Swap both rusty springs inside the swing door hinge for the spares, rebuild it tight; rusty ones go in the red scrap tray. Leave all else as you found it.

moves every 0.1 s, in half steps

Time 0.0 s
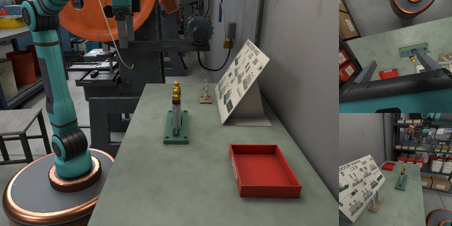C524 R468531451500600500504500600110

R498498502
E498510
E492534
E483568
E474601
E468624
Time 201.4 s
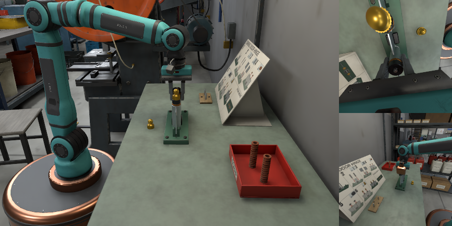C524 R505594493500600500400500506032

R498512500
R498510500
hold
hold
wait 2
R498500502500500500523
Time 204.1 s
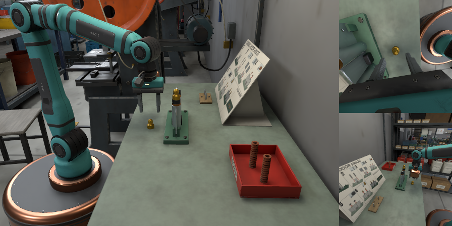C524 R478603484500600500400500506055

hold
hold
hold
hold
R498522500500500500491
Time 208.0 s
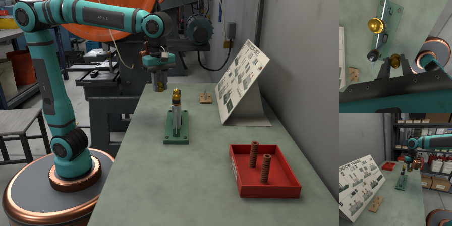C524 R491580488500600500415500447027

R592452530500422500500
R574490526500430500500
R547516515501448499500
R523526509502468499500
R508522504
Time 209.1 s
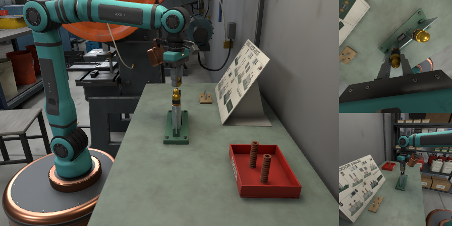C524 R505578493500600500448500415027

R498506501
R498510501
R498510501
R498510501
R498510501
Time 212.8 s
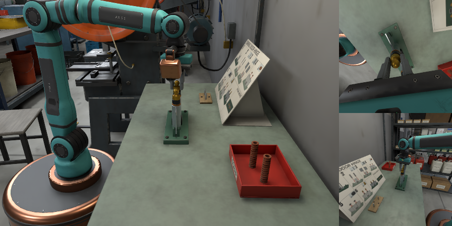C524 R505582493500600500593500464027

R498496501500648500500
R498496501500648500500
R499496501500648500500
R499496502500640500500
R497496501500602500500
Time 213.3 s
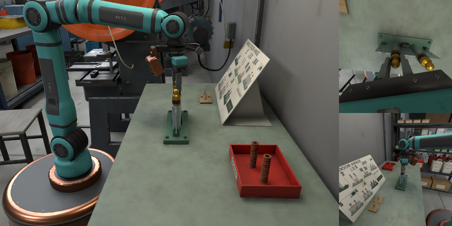C524 R505583493500600500519500402027

R498496502500558498500
hold
hold
R498496502500502500500
hold
hold
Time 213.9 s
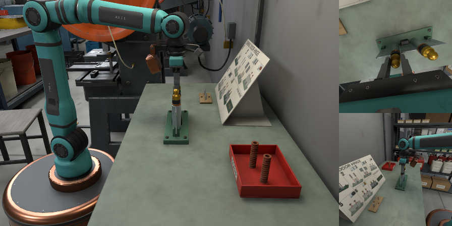C524 R505583493500600500494500400027

hold
R498498502500500500510
R498498502500500500509
hold
R498498500
R498498500500476500500
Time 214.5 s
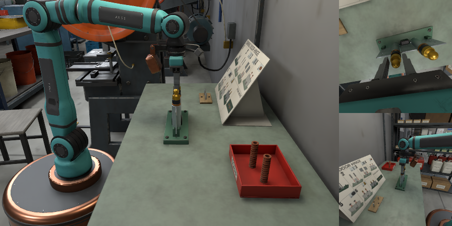C524 R505583493500600500494500400036

R498498500500432500500
R498498500500390500500
R498498500500362500500
R498496502500352500500
R497496501500350500500
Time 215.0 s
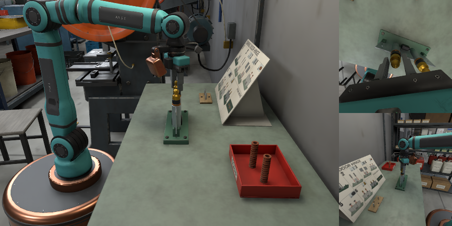C524 R505583493500600500557500418036

R499498502498348499500
R499498501499348499500
R498498501499348498500
R498498501500348500500
R498498500500348500500
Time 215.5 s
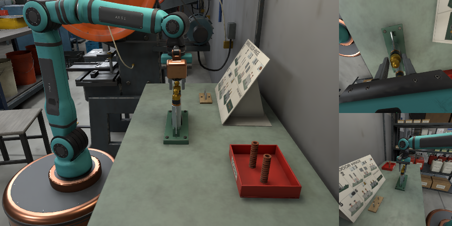C524 R505582493500600500600500497036

R498498502500348500500
R498496501500350500500
R497496501498350499500
R497498500498350499500
R498498501500348500500
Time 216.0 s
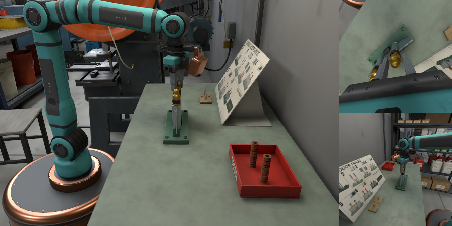C524 R505582493500600500554500584036

R498498501500348500500
R498498501500348500500
R498498500500348500500
R498498502500348500500
R497498501500348500500
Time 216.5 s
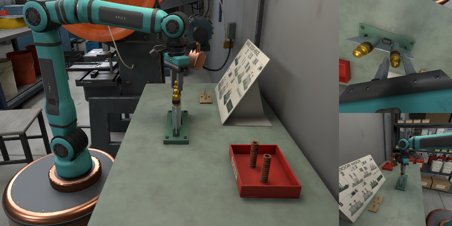C524 R505582493500600499446501584036

R499498502500348500500
R497498500500350500500
R498498501500350500500
R498498501501350502500
R498498500500348502500
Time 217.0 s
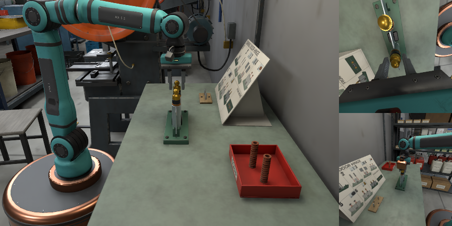C524 R505583493501600500400501496036

R498498500500348502500
R498498501500348500500
R497496501500374500500
R499496502500418500500
R499498501500460500500
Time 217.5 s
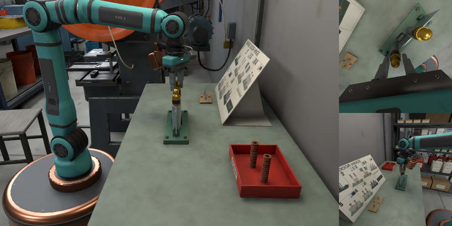C524 R505582493500600500443500418036

R498498501
R498498501500496500464
hold
hold
hold
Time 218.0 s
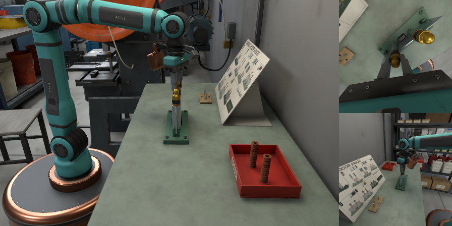C524 R505582493500600500448500414027

R498498501499526498500
R498498501499570498500
R498498501500612500500
R498498501500638500500
R499498501500646500500
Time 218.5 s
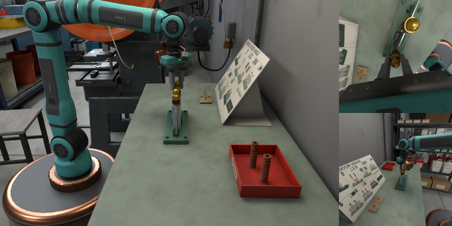C524 R505583493500600500410500456027

R497498501500650500500
R497498501500650500500
R498498500500652500500
R498498500500652500500
R498498501500652500500
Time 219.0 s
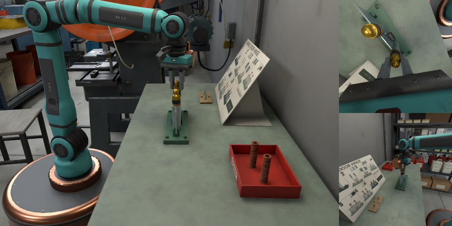C524 R505583493500600500416500555027

R498498501500652500500
R497498500500652500500
R497498500500652500500
R497498501500652500500
R498498501500652500500
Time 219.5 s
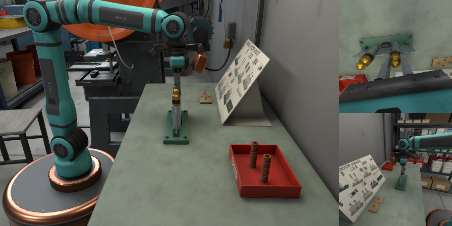C524 R505583493500600500505500600027

R496498502500652500500
R496498503500652500500
R496498501500650500500
R497498502500650500500
R497498503500652500500
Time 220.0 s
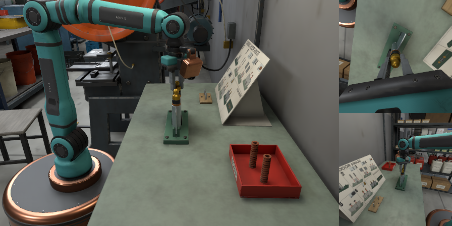C524 R505583493500600500583500556027

R496498502500652500500
R497498503500652500500
R498498502500652500500
R498498502500652500500
R499498502500652500500
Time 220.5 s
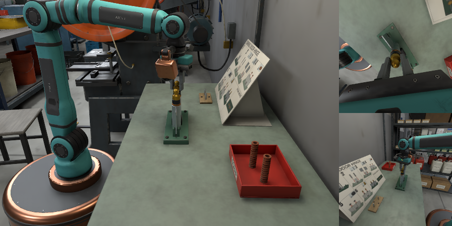C524 R505583493500600500585500448027

R499498503500652500500
R498498501500652500500
R499498502500650500500
R499498502500626500500
R499498502500582500500
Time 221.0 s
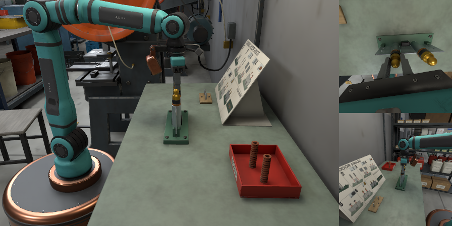C524 R505583493500600500505500400027

hold
hold
hold
hold
R498498502500500500510
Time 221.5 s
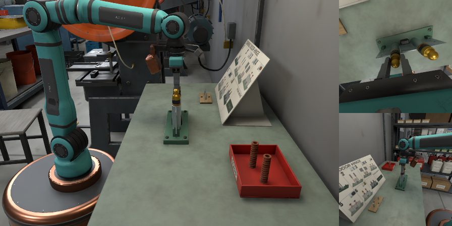C524 R505583493500600500494500400027

R498498502500500500509
hold
hold
R498496500500492500500
R498498500500454500500
R498498500500408498500
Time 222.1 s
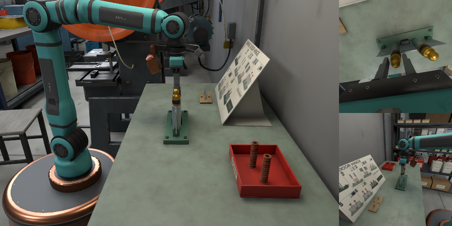C524 R505583493500600500499500400036

R498498500500372498500
R498496502498356500500
R497498501498350499500
R499498502498348499500
R499498502500348500500
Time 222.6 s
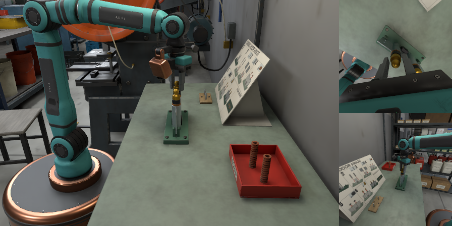C524 R505583493500600500580500439036

R498498501500348500500
R498498501500350500500
R498498500500350500500
R498496500500350498500
R498496500500348498500
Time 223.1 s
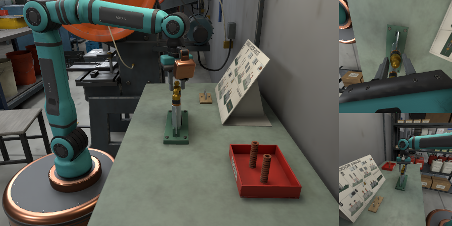C524 R505583493500600500593500537036

R497498501498348499500
R497498501498348499500
R499498501500348500500
R498498501500348500500
R498498501500348500500
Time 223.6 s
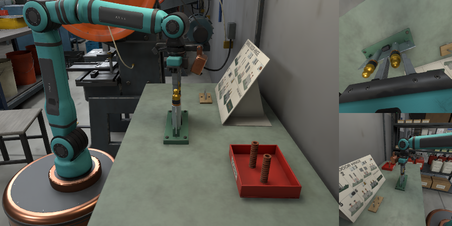C524 R505583493500600500515500599036

R498498500500348500500
R498498502500348500500
R498498501500350500500
R497498501500350500500
R497496500500350500500
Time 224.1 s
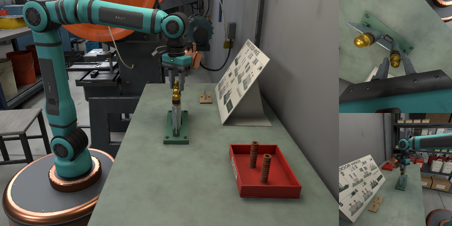C524 R505583493500600500430500571036

R498498501500348500500
R498498501500348500500
R498498501500348500500
R498498500500348500500
R498498500500348502500
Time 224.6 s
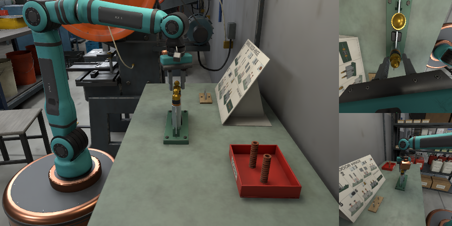C524 R505583493501600500406501466036

R499498502499356502500
R499498502499394502500
hold
hold
R498496501499494498464
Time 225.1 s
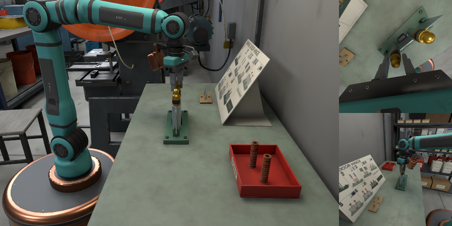C524 R505583493500600500448500415036

hold
hold
R498498501
R498498501500508500500
R498498501500546500500
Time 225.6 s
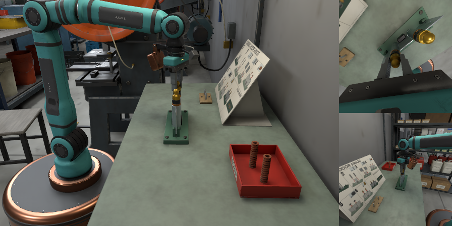C524 R505583493500600500446500416027

R498498501500590500500
R498498501500628500500
R499498501501644499500
R499498502501650498500
R497498501501650498500
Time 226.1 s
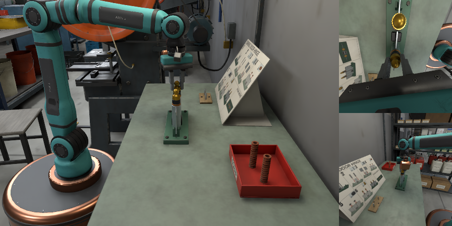C524 R505583493500600500401500486027

R498498501500652498500
R498498500500652498500
R498498500500652498500
R498498501499652498500
R498498501499652498500
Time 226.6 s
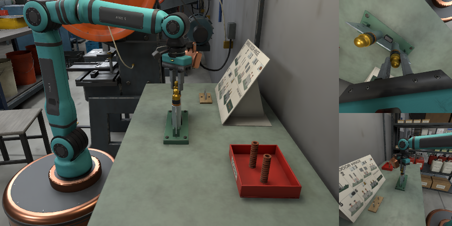C524 R505583493500600500437500578027

R497498500500652500500
R497498501500652500500
R497498501500652500500
R498498502500652500500
R496498502500650498500
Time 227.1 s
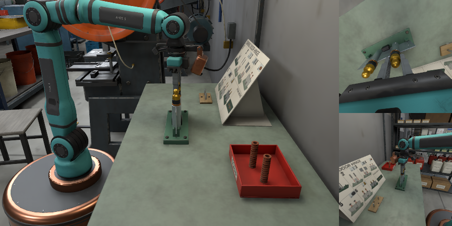C524 R505583493500600500535500594027

R496498501499650498500
R496498502500650500500
R497498502500652500500
R497498503500652500500
R496498503500652500500
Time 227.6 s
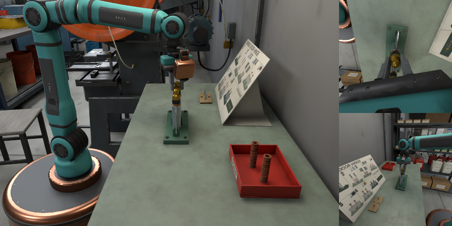C524 R505583493500600500596500528027

R498498501500652500500
R498498502500652500500
R498498502502652500500
R499498503502652499500
R498498501502652499500
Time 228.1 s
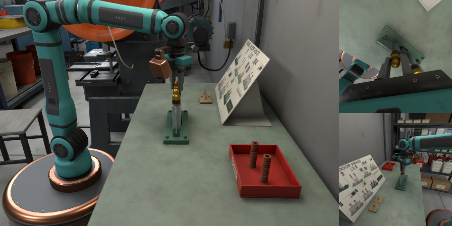C524 R505583493500600500573500432027

R499498501500652500500
R499498502500644500500
R499498502500606500500
hold
hold
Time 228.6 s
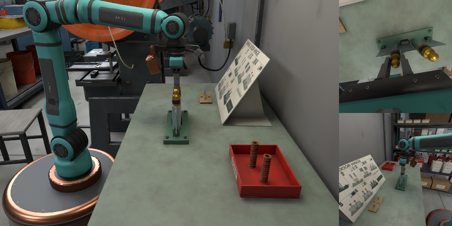C524 R505583493500600500495500400027

hold
hold
hold
R498498502500500500510
R498498502500500500509
hold
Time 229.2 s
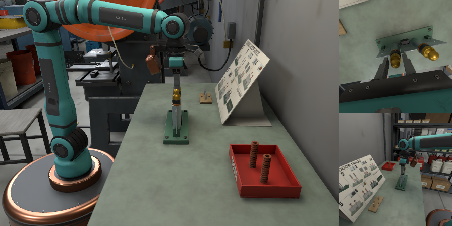C524 R505583493500600500493500400036

hold
R498496500500474500500
R498496500500430500500
R498498500500388500500
R498498500500362500500
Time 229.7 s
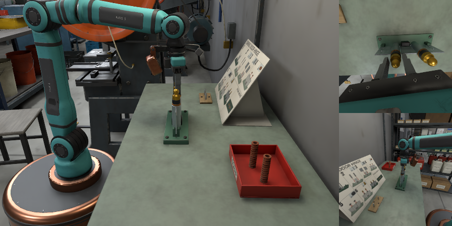C524 R505583493500600500521500402036

R498498502500352500500
R497498501500350500500
R499498502500348500500
R499498501500348500500
R498498501499348498500
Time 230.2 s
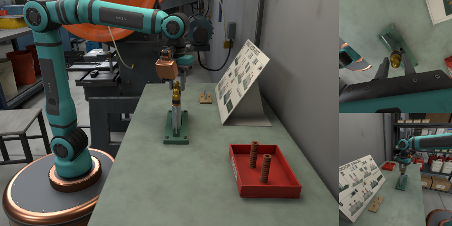C524 R505583493500600500594500467036

R498496501499350498500
R498496500500350498500
R498498502500348500500
R498498501500348500500
R497498501500348500500
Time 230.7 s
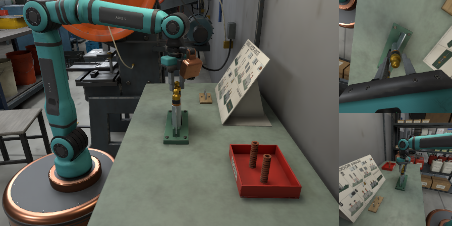C524 R505583493500600500577500564036

R497498500500348500500
R498498501500348500500
R498498501500348500500
R498498500500350500500
R498498500500350500500
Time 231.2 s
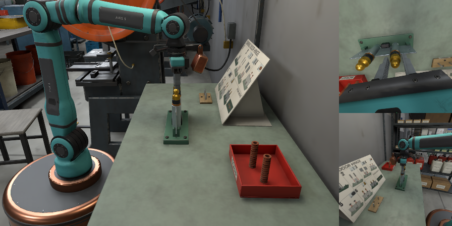C524 R505583493500600500484500599036

R498498500500350500500
R497498501500348500500
R499498502500348500500
R499496501500348500500
R498498501500348500500
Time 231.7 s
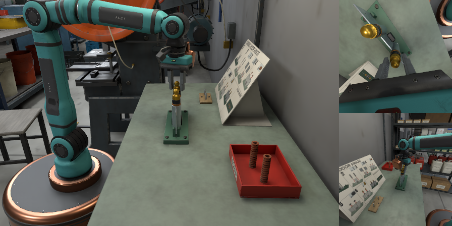C524 R505583493500600499411500546036

R498498501500348500500
R498498500500348500500
R498498500500348500500
R498498501500350502500
R497498501499374502500
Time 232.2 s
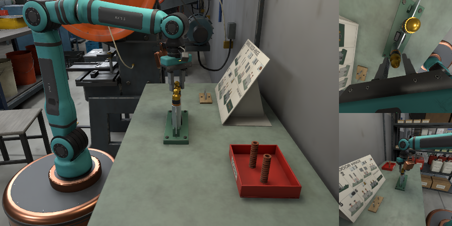C524 R505583493501600500421500438036

R499498502499418502500
R498496501500460500500
hold
R498498501500496500464
R498498501500500500500
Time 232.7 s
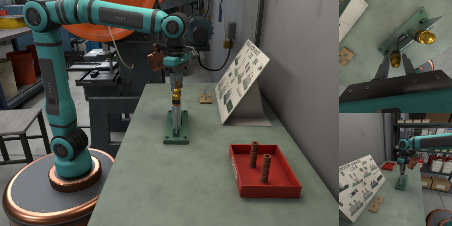C524 R505583493500600500448500414036

hold
hold
R498498501500526500500
R498498501500570500500
R498498501500612500500
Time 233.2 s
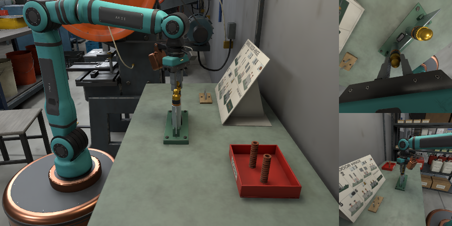C524 R505583493500600500433500426027

R498498501500638500500
R499498501500646500500
R497498501500650500500
R497498501500650500500
R498498500500652500500
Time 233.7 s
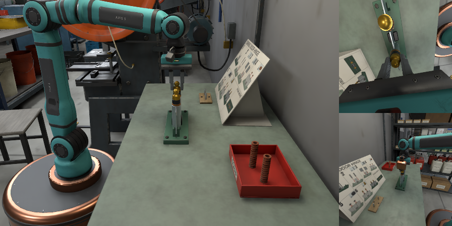C524 R505583493500600500401500516027

R498498500500652500500
R498498501500652500500
R498498501500652500500
R497498500500652500500
R497498500500652500500
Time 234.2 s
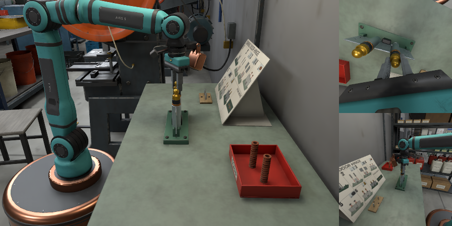C524 R505583493500600500464500593027

R497498501500652500500
R498498501500652500500
R496498502500650500500
R496498503500650500500
R496498501500650500500
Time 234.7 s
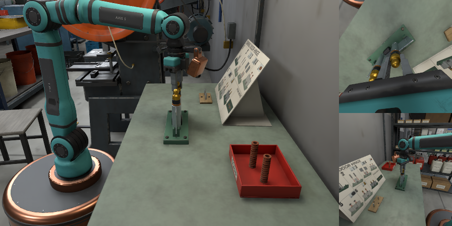C524 R505583493500600500562500579027

R497498502500652500500
R497498503500652500500
R496498502500652500500
R497498501500652500500
R498498502500652500500
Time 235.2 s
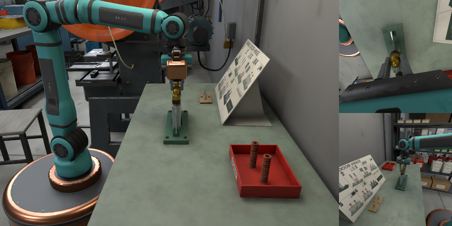C524 R505583493500600500599500487027

R498498502500652500500
R499498502500652500500
R499498503500652500500
R498498501500652500500
R499498502500652500500
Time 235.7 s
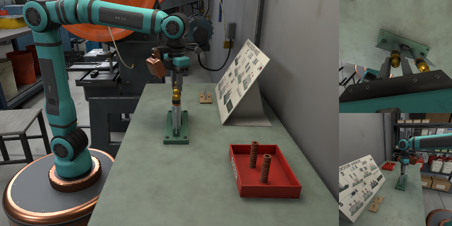C524 R505583493500600500539500408027

R499498502500626500500
R499498502500582500500
hold
hold
hold
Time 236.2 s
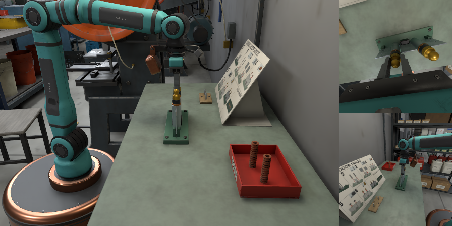C524 R505583493500600500494500400027

hold
R498498502500500498510
hold
hold
hold
